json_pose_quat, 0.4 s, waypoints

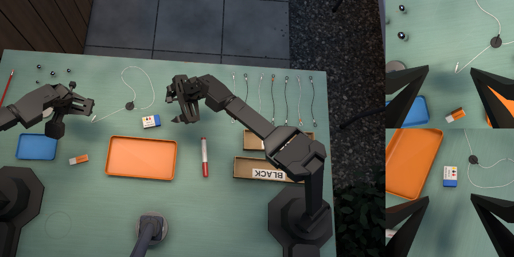R 368 -33 100, -9 47 -88, 93 35 9, 66. L 361 264 101, 23 -4 -97, -20 -98 -1, 66. Camera 10 -112 1086, 29 1 -96, 7 -100 1
{"right": {"position": [0.368, -0.033, 0.100], "rotation": [0.178, -0.545, -0.801, -0.174], "gripper": 0.066}, "left": {"position": [0.361, 0.264, 0.101], "rotation": [0.006, 0.988, -0.102, 0.119], "gripper": 0.066}}

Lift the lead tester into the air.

{"right": {"position": [0.365, 0.006, 0.069], "rotation": [0.201, -0.575, -0.775, -0.168]}, "left": {"position": [0.353, 0.250, 0.058], "rotation": [-0.003, 0.965, -0.228, 0.127]}}
